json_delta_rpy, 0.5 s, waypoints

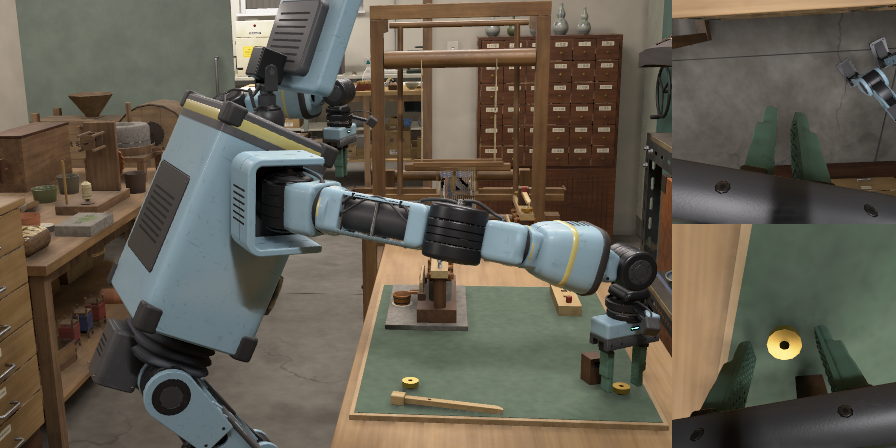R 535 -614 33, 0 0 -100, -100 2 0, 54. L 428 347 263, 0 0 -100, -73 -69 0, 14. Base. Camera -460 -1705 671, 38 89 -24, 92 -40 -3

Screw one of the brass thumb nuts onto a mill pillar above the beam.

{"right": {"position": {"x": -0.3, "y": -0.1, "z": -7.4}, "grip": 0.12}, "left": {"position": {"x": -0.2, "y": 0.1, "z": 0.1}}, "base": {"forward": 0.0, "left": 0.1, "turn_left": 0.0}}
